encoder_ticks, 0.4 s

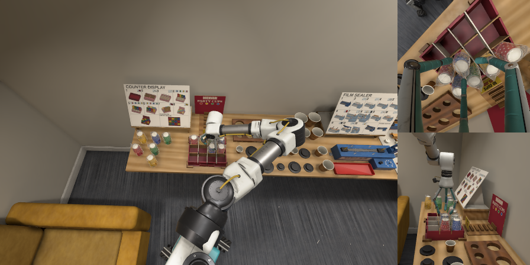R joints 88 114 -121 127 69 -64 57, 218 -576 122, 1 -1 -100, 76 -65 2, 61, tips 0 -37 199, 32 18 199, -32 19 199. Torso joints 509. Base. Head -59 60. Camera 4 -70 1212, 26 -43 -86, -86 -52 0
3052,3350,673,3488,2829,1323,2702,61,0,-37,199,32,18,199,-32,19,199,509,0,0,2048,1377,2725

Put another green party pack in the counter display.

3108,3198,687,3437,2884,1274,2785,61,0,-37,199,31,18,199,-32,19,199,510,0,0,2048,1377,2725
